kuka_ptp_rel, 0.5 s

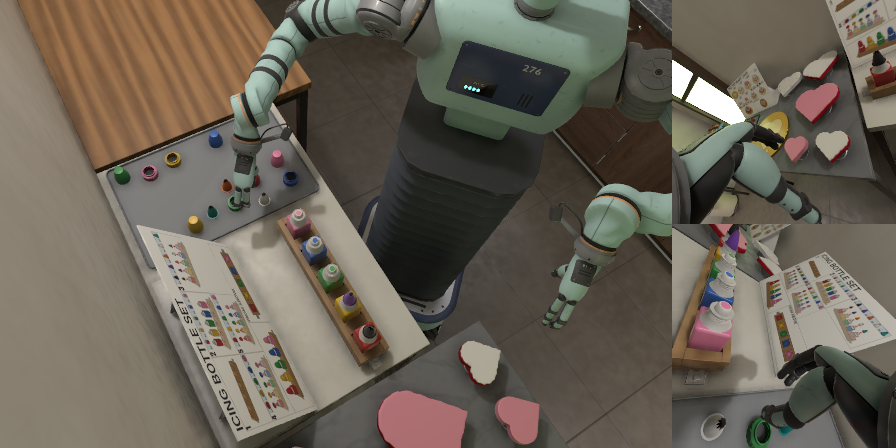R joints -27 41 18 121 68 -70 16, 292 -435 102, 0 0 -100, 100 8 0, 37, tips 12 14 104, 18 64 105, 3 64 105. L joints 71 78 -80 143 68 -87 117, 374 209 245, 0 0 -100, -100 0 0, 81, tips 13 10 103, 18 -89 104, 3 -90 105. Torso joints 343. Base. Camera 800 -135 1137, -44 -8 -90, -31 95 7

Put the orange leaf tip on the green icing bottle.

R: PTP_REL {A1 -5.31, A2 0.36, A3 5.58, A4 -14.11, A5 12.35, A6 9.91, A7 -23.77}
R: GRIP(37.1)
L: PTP_REL {A1 -0.13, A2 -0.04, A3 -0.05, A4 -0.09, A5 -0.18, A6 0.11, A7 -0.05}
